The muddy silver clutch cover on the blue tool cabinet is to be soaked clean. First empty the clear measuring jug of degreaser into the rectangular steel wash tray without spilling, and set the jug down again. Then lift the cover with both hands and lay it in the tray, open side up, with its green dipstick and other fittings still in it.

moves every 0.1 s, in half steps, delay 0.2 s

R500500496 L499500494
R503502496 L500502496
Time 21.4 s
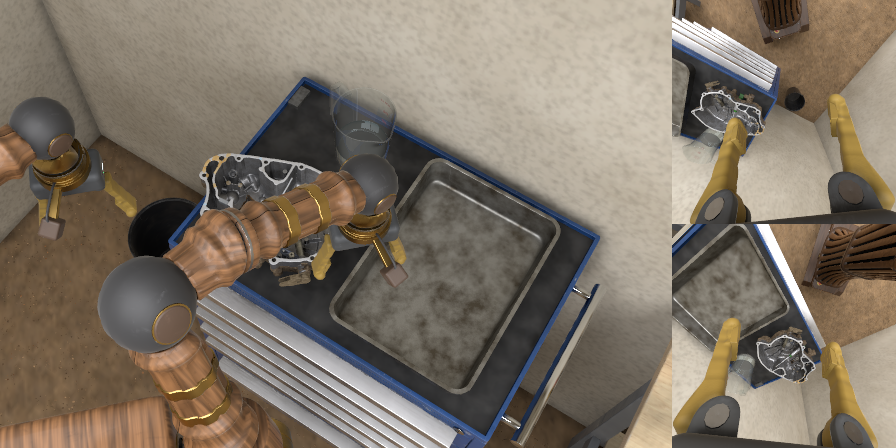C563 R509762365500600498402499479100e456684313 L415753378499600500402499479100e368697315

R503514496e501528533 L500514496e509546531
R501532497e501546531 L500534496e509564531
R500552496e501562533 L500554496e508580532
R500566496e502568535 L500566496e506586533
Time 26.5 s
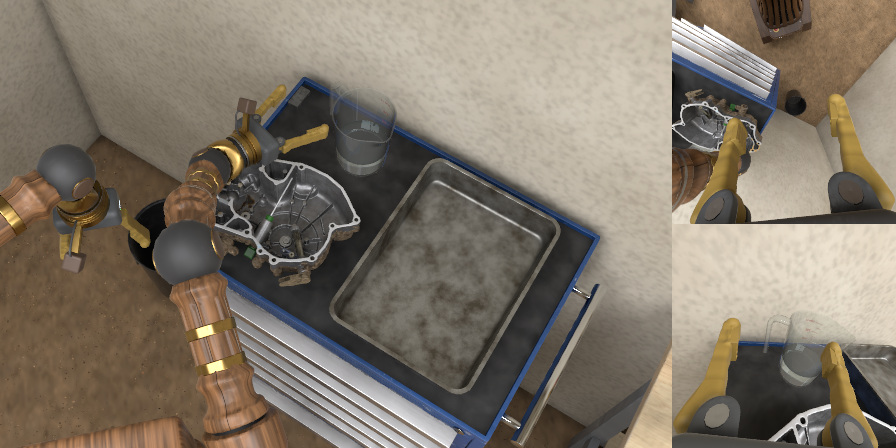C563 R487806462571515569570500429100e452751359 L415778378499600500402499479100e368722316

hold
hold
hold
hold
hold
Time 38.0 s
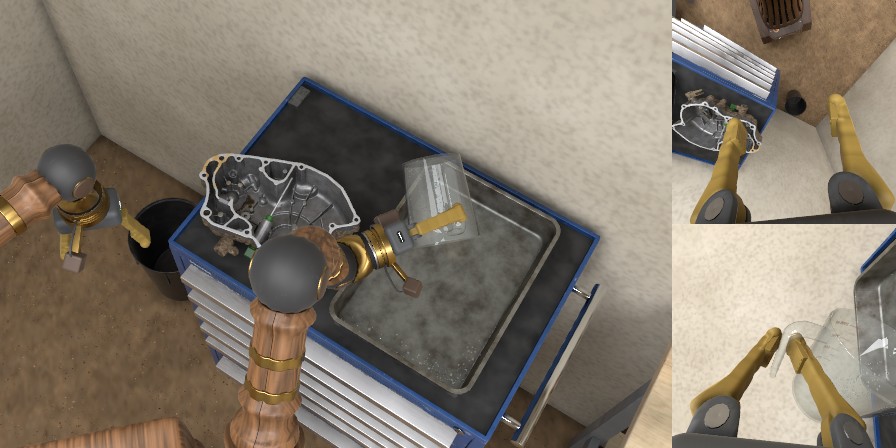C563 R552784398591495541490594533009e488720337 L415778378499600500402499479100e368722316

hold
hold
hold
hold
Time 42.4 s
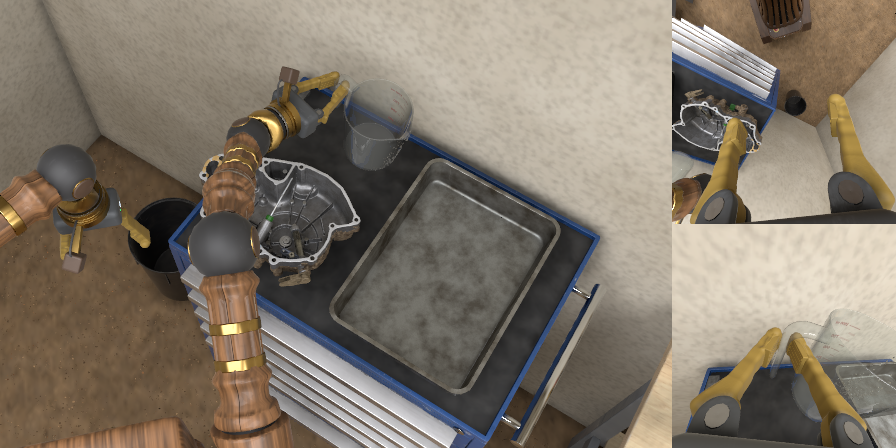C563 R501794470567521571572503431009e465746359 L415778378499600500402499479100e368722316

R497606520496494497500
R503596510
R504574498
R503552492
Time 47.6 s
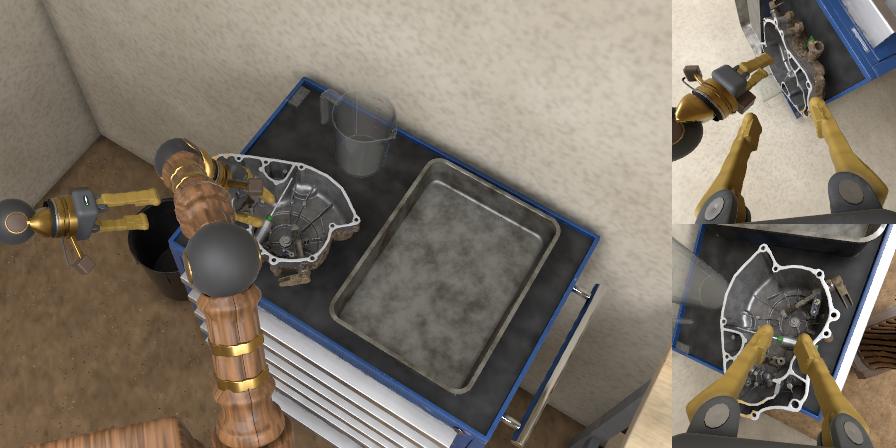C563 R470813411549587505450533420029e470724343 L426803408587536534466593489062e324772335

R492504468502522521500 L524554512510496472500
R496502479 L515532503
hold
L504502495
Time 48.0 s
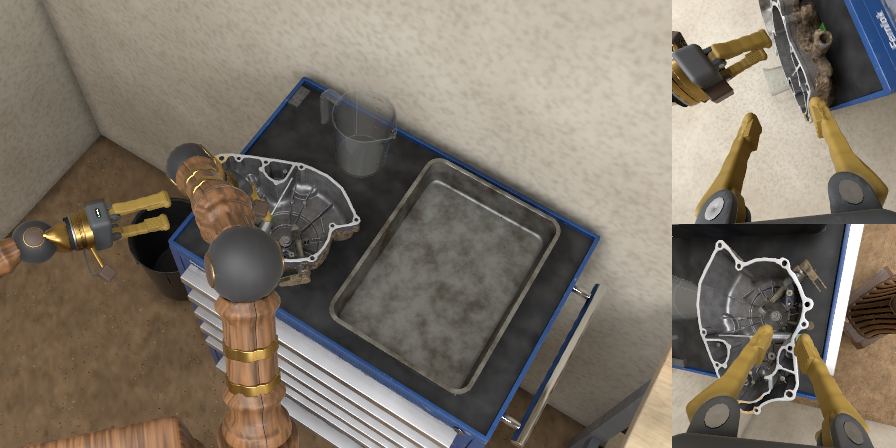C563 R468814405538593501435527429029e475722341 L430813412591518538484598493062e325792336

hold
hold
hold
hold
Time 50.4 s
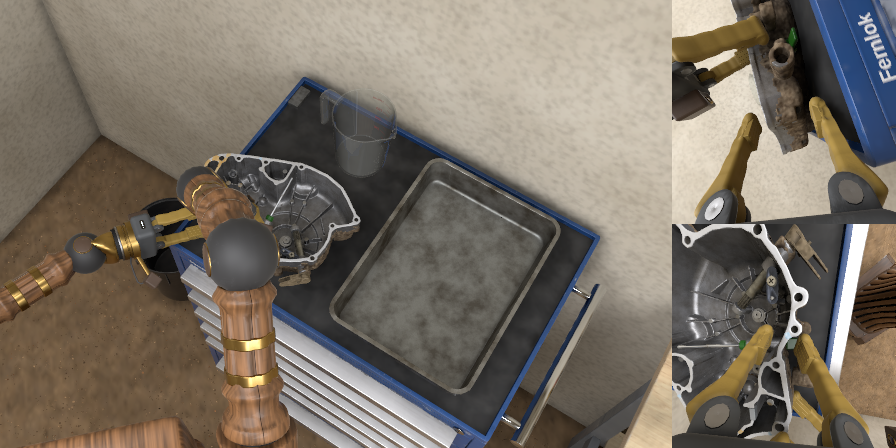C563 R467831404535594500433525431029e473728348 L444831418592514538487599495062e344811338

hold
R503502496 L508498498
hold
hold
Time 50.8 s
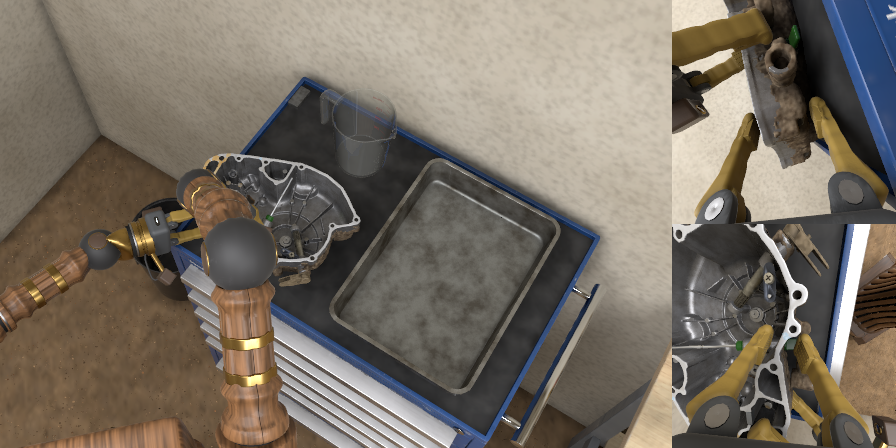C563 R467832404535594500432525431028e472729348 L450832420591514538487599495062e351811339

L500496496
R504502495502500499471 L500496496500500500460
L500496496500500500460
L500496496500500500460
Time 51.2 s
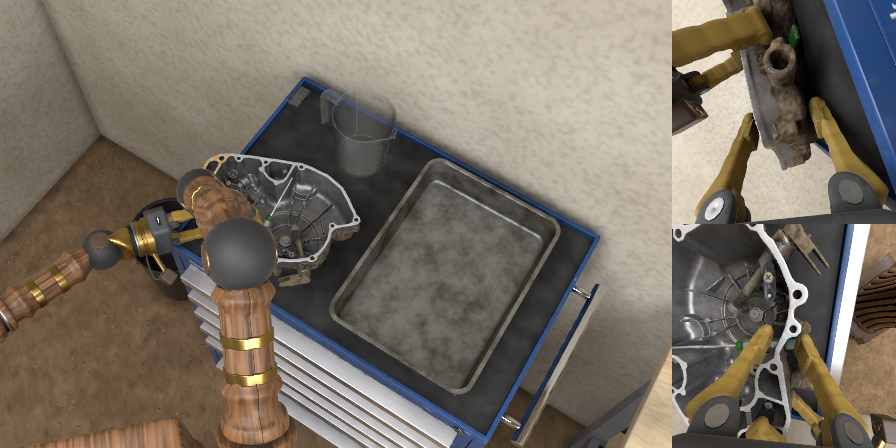C563 R467833404535594500432525431029e472729348 L450832420591514538487599495062e351811339

R500498496500500500500 L502494495500500500460
R499498494 L502494495500500500490
L502494495500500500490
L502494495500500500490
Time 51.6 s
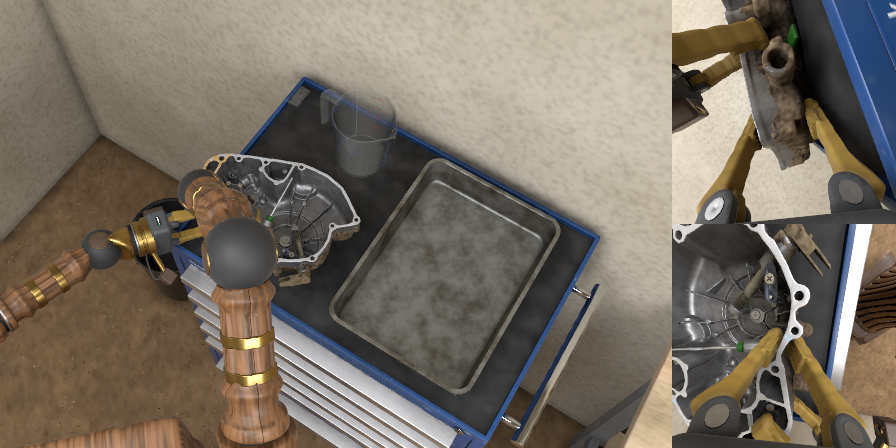C563 R468833405535594500432525431006e472729348 L450832420591514538487599494047e351811339

hold
hold
hold
hold
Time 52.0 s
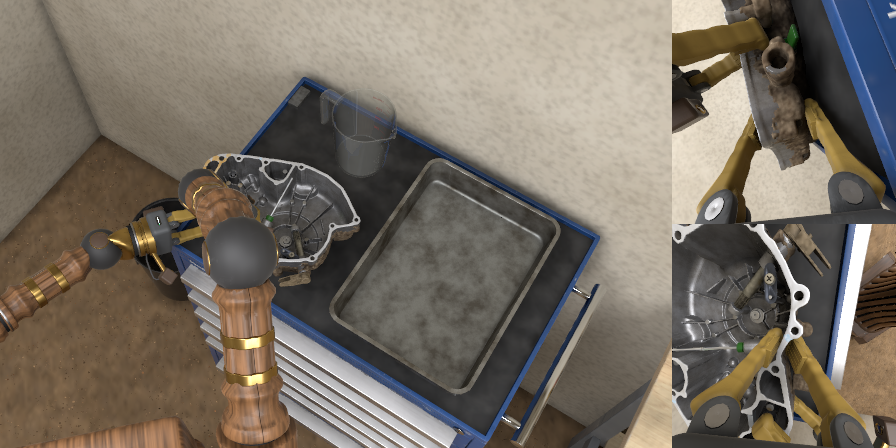C563 R468833405535594500432525431006e472729348 L450832420591514538487599494046e351811339

R499494494 L502488495
R499486494 L502480495
R501470493 L501464493502500499500
R503450492 L504446491e517484507
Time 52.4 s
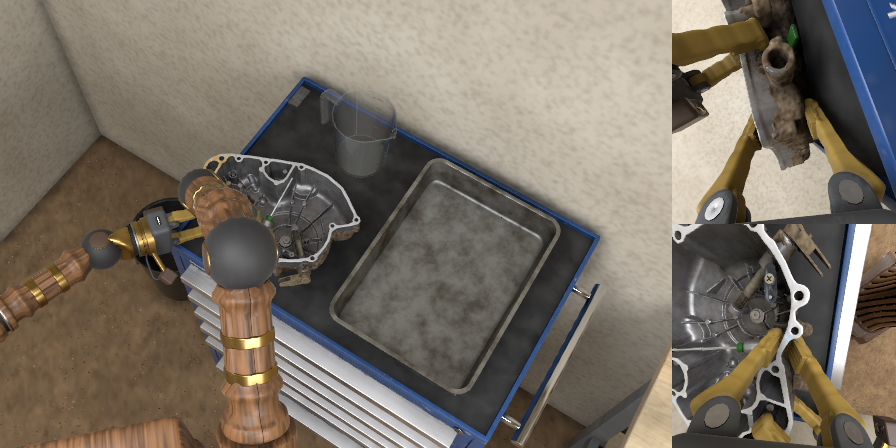C563 R468833405535594500432525431006e472729348 L450832420591514538487599494046e351811339

R505430488 L508424489e514476509
R508418485 L509414486e512470510
R508408485 L510406486e511464512
R510410486 L511408487
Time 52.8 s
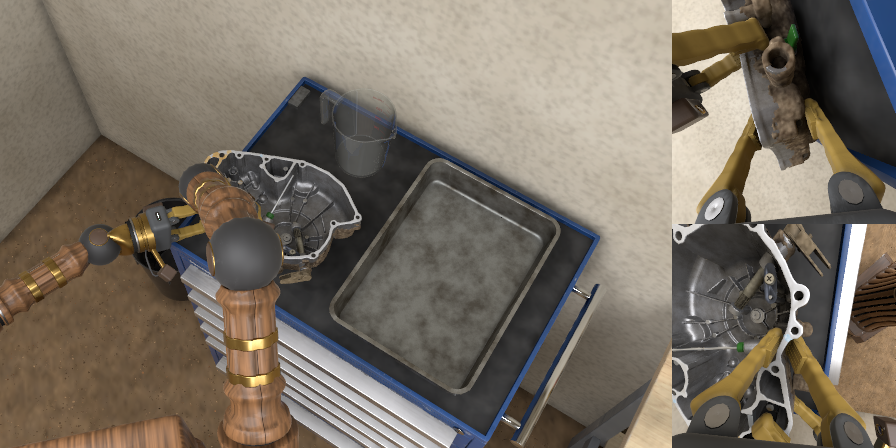C563 R468827404534594499432524431006e475725345 L451826419591516538486599493046e349804341

R509422486 L510422488
R505442488 L508440489
R502462490e499514519 L504460491
Re495520525
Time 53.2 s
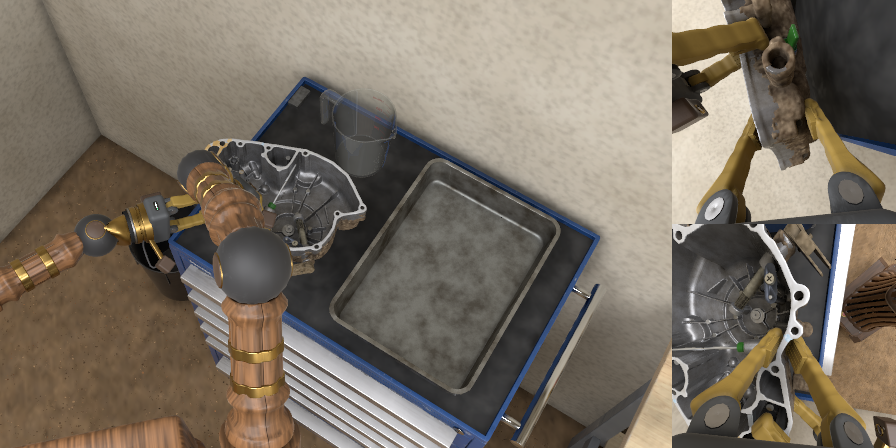C563 R470816403534594499432524431006e477721340 L452815418591516537486599493046e347797342

hold
hold
hold
R509490486 L511488487
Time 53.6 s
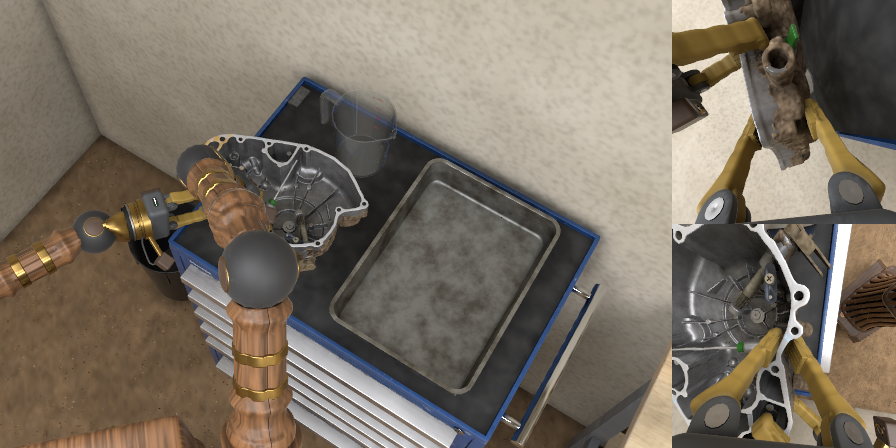C563 R470812402534594499432524431006e479720338 L452812418591516537486599493046e347794343

R522490477 L522488477
R542490460 L545488461505498497500
R561490444502496499500 L563488444
R575490432 L578488433505498497500
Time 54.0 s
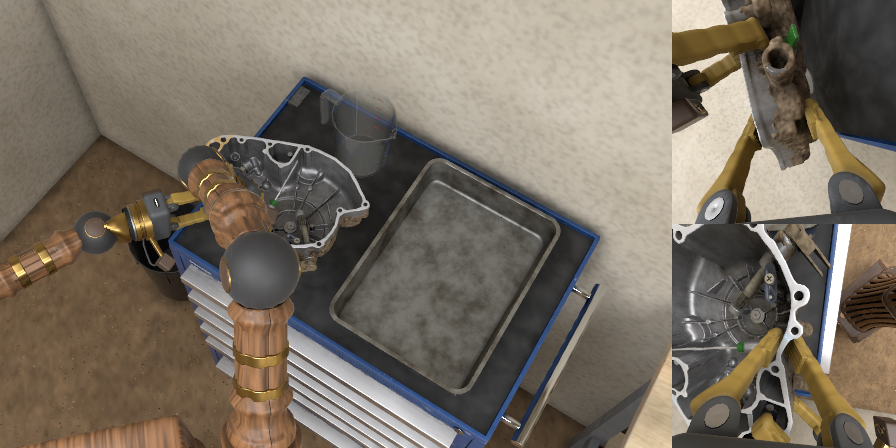C563 R471812402534594499432524431006e480719338 L453812417591516538486599493046e347794343

R583490425501496497500 L586490426505498497500
R586490423501496497500 L589490424505498497500
R588490423 L589490424505498497500
R588490423503496496500 L589490424505498497500
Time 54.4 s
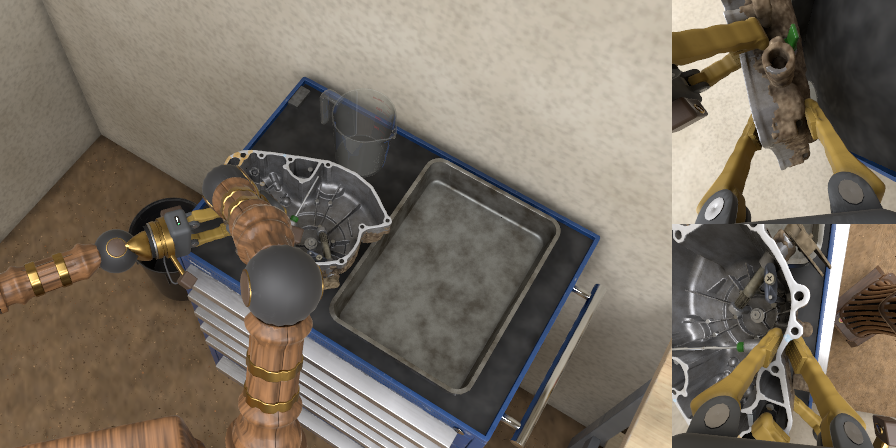C563 R483813391533594500432524431006e490714328 L466812407591516539486599493046e353789344

R588490423 L588490423505498497500
R588492423500496496500e545498470 L588490423
R584492427500494496500 L586492426505498497500
R574496434e523500484 L575496436505498497500
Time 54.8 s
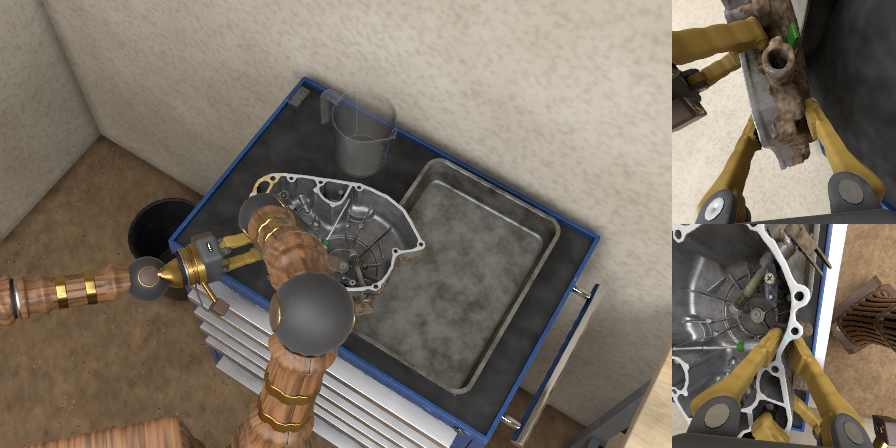C563 R495813381533594501433524430006e496712320 L478812397590516540486599492046e360786345

R560502446e480494501 L563500447
R541508461e461496520 L543506462
R526502475 L526502477
R514498484 L518498486
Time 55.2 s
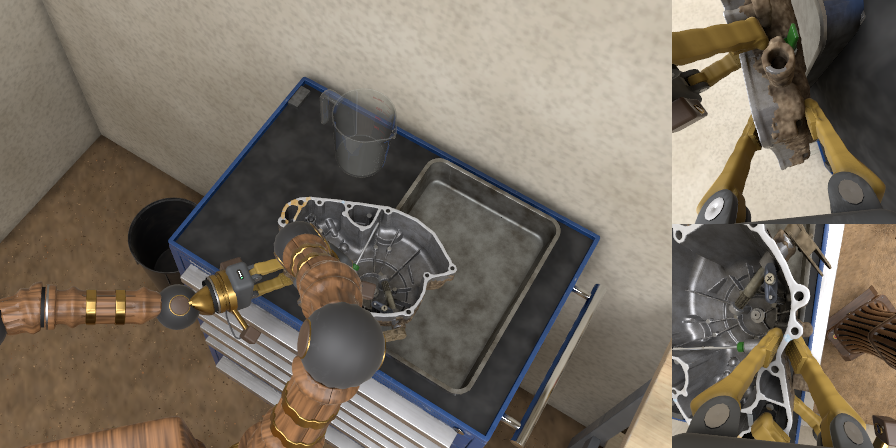C563 R509816370533594499433523429006e501710312 L491815385590517541485598492047e372783344

R510496488 L512498489
hold
R502492495
hold
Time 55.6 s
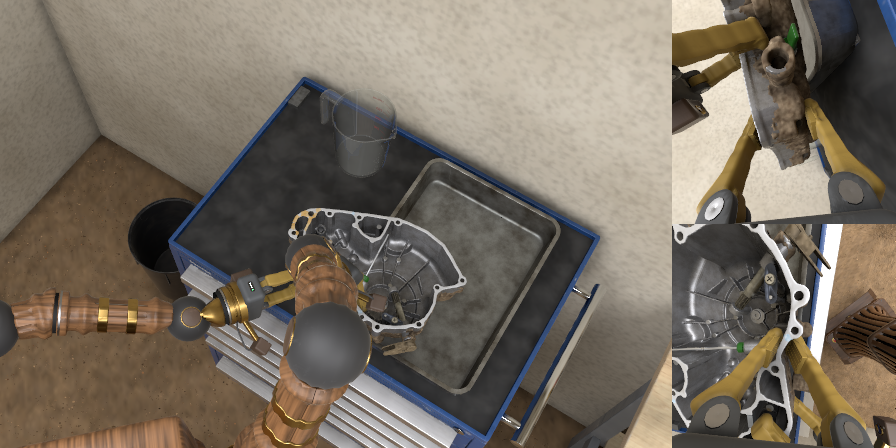C563 R511817368534594500434524429006e499709312 L493817383590516541485599493046e373786343

hold
L503492496503500496525
hold
hold
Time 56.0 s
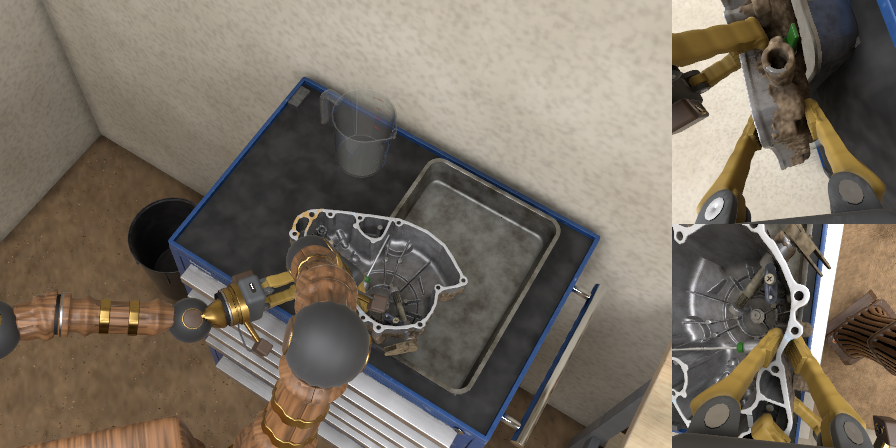C563 R512817368534594500434524429006e499709312 L493817383590516541486599493046e374786343

hold
L497494495
L488494490
L476492483
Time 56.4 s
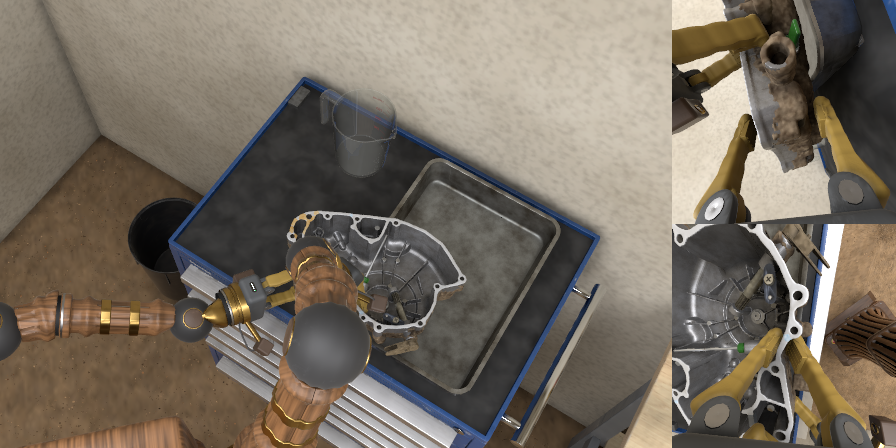C563 R511817368534594500435524428006e499709312 L494817383590515541487599494072e374788343

R499490503505504497500 L454486472
R498492510505512497500 L433480463
R498492522505522497500 L412470453
R499494532504532498500 L401462448
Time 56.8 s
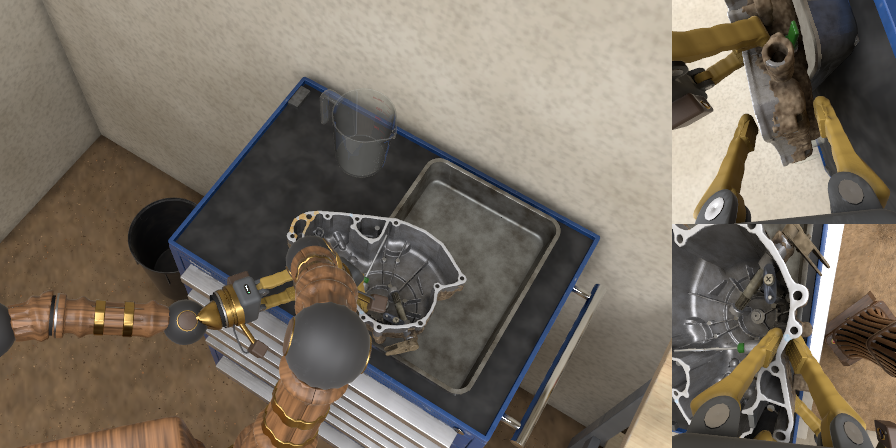C563 R511817368534594500434524428006e499709312 L491816382590514541487599494072e370787344

R500494538504540498500 L394456444
R499494541504544500500 L397454445
R498494539505544502500 L415462454
R497494538506544503500 L439470464
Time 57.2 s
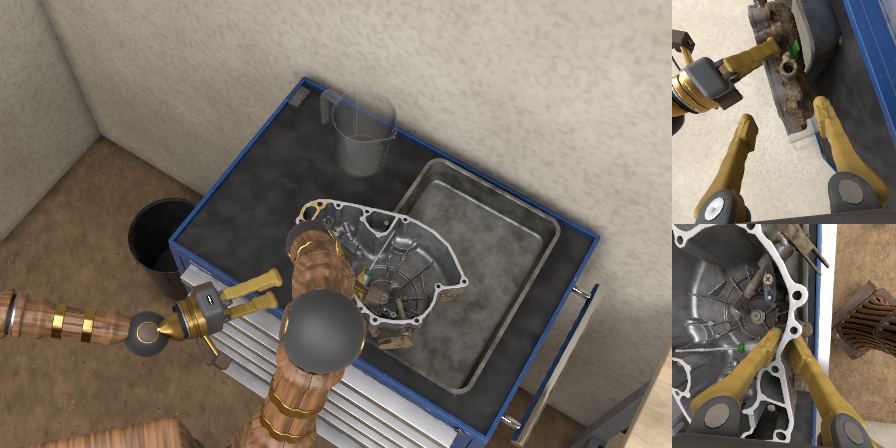C563 R511817373533594494424523439006e498711317 L475811375590514541487599494072e355781344

R499494537506544503500 L467482476
R501494536507544505500
R500494538507544505500 L496494493
R501492536505544504500
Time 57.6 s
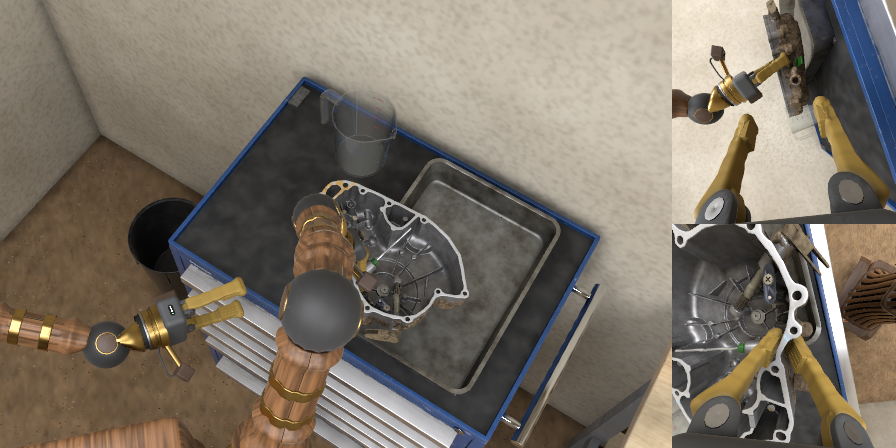C563 R511817380527595487409521464006e498715325 L463806369590514541487599494072e343775342

R502492538505544504500
R502492538502544504500
R503490537503542505500e502546564
R505490536503542505500
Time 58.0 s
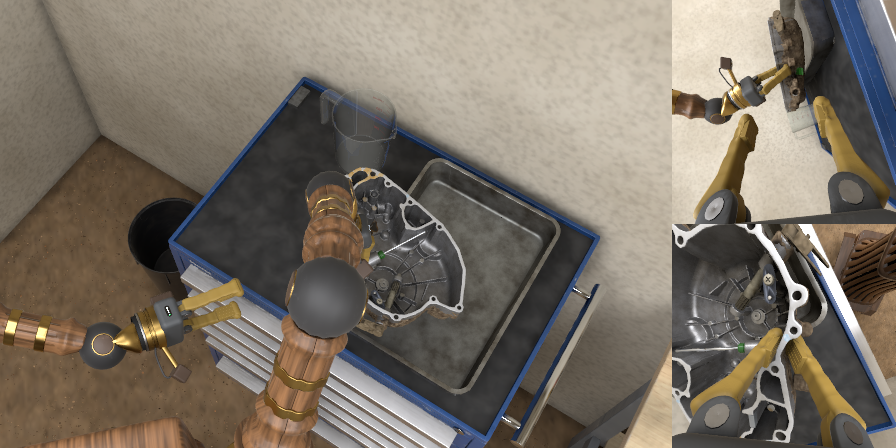C563 R511817386519597483403517485006e499717330 L463806369590514541487599494072e343775342

R508490537503542505500
R508490537500544504500
R510490536500544504500
R510490533497542504500
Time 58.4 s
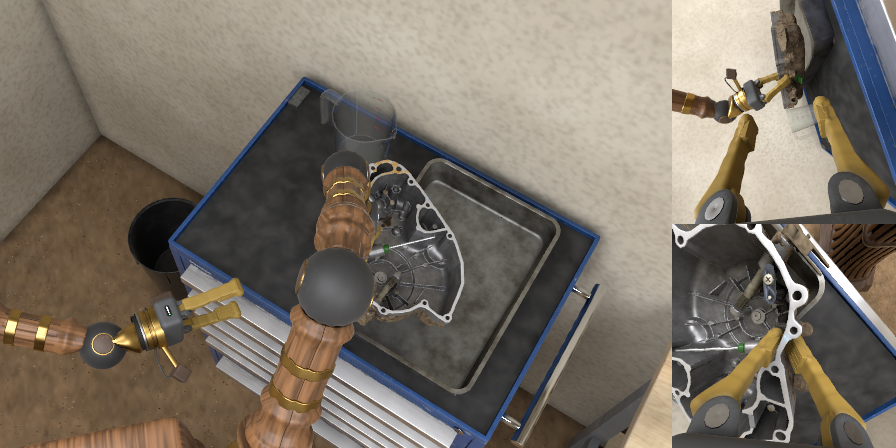C563 R511817393508598479401510513006e503723335 L463806369590514541487599494072e343775342

R511492526497536504500
R508492516496526502500
R505492509
hold
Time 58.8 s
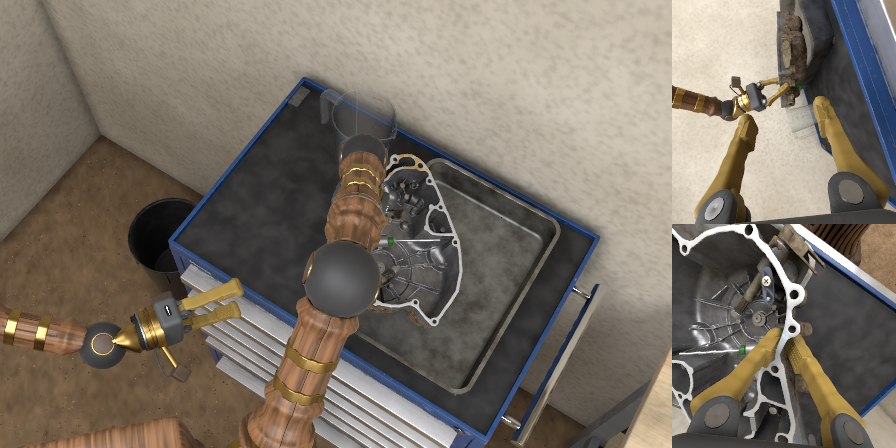C563 R513816399498597478406506535006e505727340 L463806369590514541487599494072e343775342

hold
hold
R504492498501504497500
R505492502500508500500
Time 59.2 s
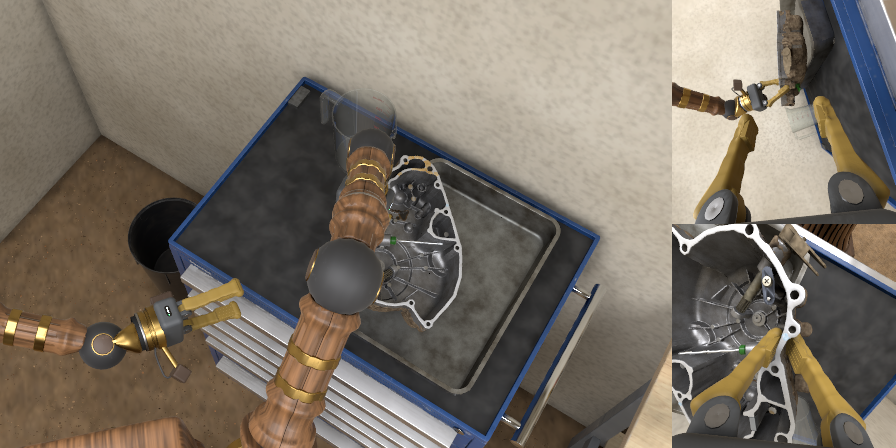C563 R513816400496597477408505538006e505728340 L463806369590514541487599494072e343775342

R509492504500516504500
R512492510499522507500
R514492510500528509500
R515492512499532512500
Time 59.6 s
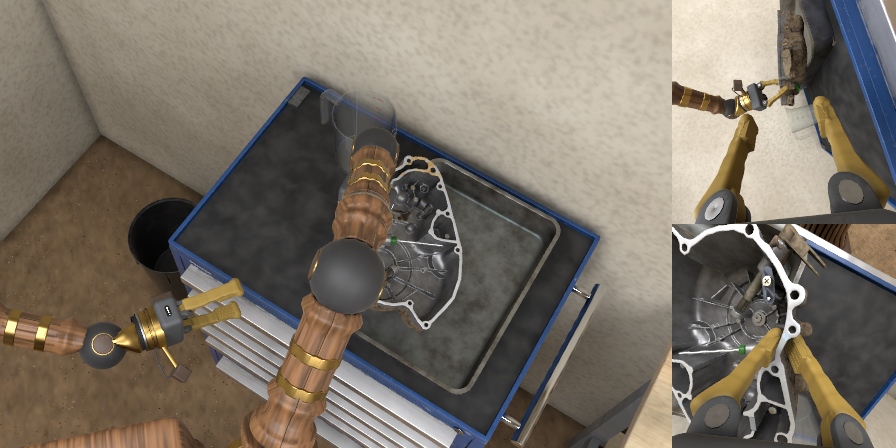C563 R513816400493597478409503542006e506728340 L463806369590514541487599494072e343775342

R517492511499534512500
R519494510500534513500
R521494509500530513500
R523496506503528514500
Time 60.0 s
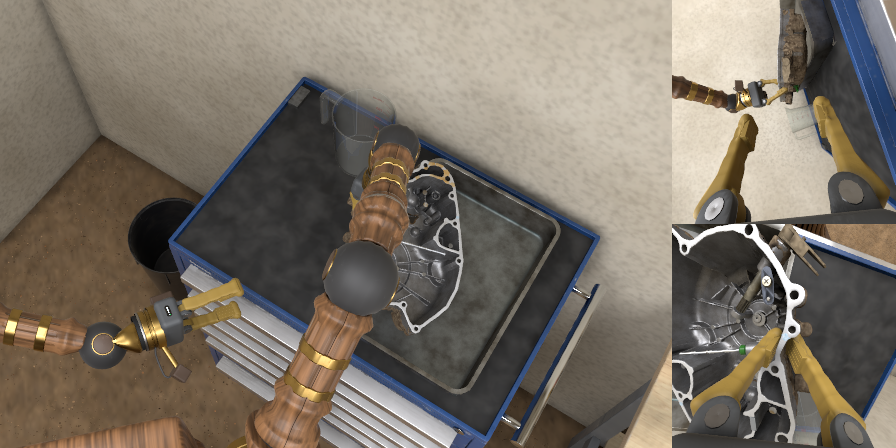C563 R516816403481596479418496557006e510732341 L463806369590514541487599494072e343775342

R527500500505522513500
R531504491507518514500
R535506482506512511500
R542506473503508505500
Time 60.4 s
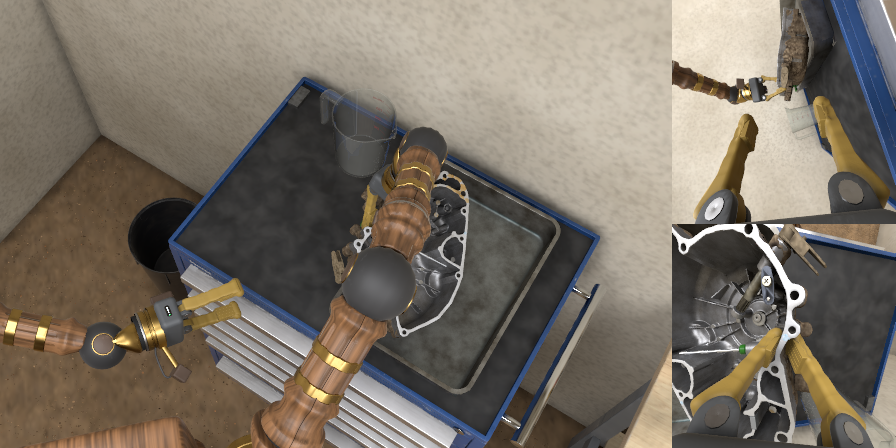C563 R519816405468593484429488569006e517736341 L463806369590514541487599494072e343775342

R548504466499504498500
R552502462496502493500
R554502461495502487500
R551504464494502485500
